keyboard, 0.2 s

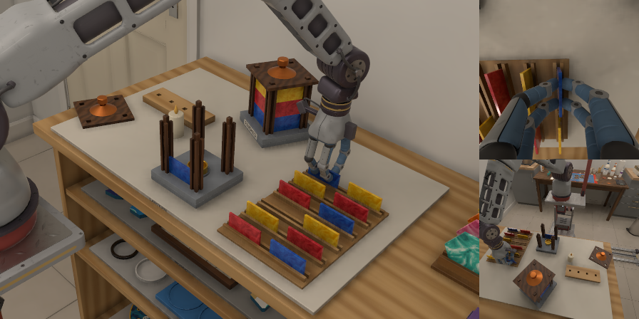R 217 713 1002, -1 100 0, 68 1 73, 0, tips 18 -6 147, 18 10 146, -18 9 146, -18 -7 146. Camera 1624, 3 57 82, 100 -5 0

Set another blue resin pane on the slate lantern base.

> a1 r9 index 0 -1 -1 ring 0 1 -1
